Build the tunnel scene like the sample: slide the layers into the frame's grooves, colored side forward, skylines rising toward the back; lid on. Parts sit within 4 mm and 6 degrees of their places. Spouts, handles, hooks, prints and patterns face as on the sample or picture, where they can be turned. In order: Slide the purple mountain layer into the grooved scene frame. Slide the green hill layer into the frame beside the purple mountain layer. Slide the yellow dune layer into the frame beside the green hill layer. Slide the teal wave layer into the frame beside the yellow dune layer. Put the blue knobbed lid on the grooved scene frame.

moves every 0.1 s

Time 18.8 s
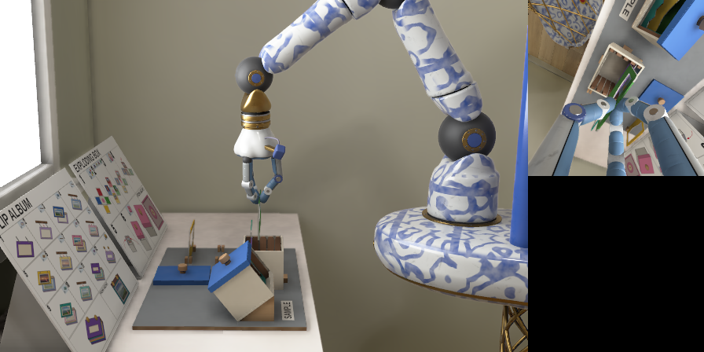C512 R499582592503600509400503500000t500491646i506504646m494504646e565475590

hold
hold
R499505500499498499500
R499510500498496498500
R499511501
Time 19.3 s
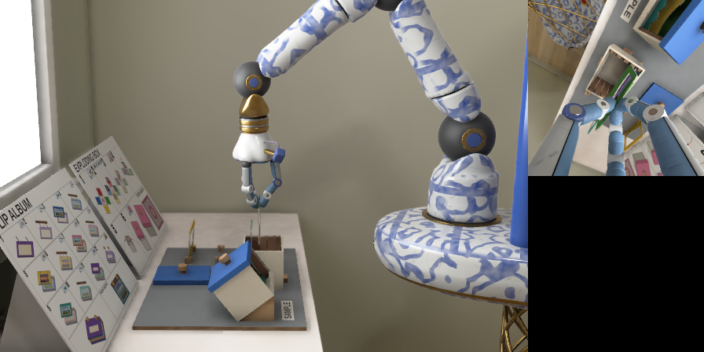C512 R499584592504600508400505497000t500491646i505504646m494503646e563476591

R500509501
R501507500
R500506500
R500505499
R500504498
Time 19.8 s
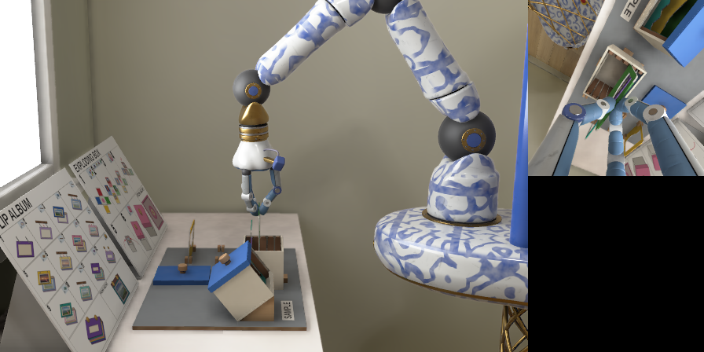C512 R498588592505600507400505496000t500491646i505504646m494503646e561478591

R500503498499500500500
R500503500498500500500
R500504502497500500500t499516491i483487486m516488488
R500505503496500500500
R500506503496500500500
